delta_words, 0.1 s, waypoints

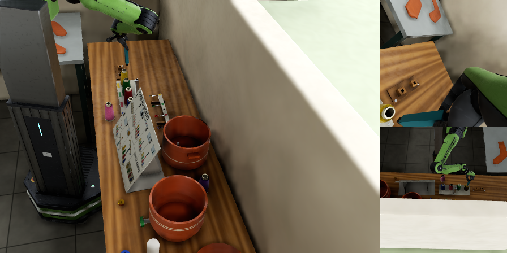R -264 1036 1707, 39 90 18, -50 4 87, 7, tips 15 28 124, 16 55 125, 6 45 63, -10 42 56. Camera 1316, 6 69 72, 100 -9 0

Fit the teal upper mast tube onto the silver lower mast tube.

R right 23 near 31 cw 5 close 7t501513497i502487495m500500500r500500500
